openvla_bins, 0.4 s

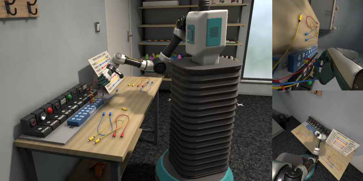R -251 -20 1431, -73 68 -5, 32 28 -90, 1, tips 18 34 106, 19 56 108, 6 45 62, -10 43 55, -22 42 50. Base. Camera 1307, -3 -94 -34

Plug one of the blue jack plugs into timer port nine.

106 135 125 123 129 166 0 128 131 126 129 125 126 128 128 128 128 128 128 128 128 128 128 128 128
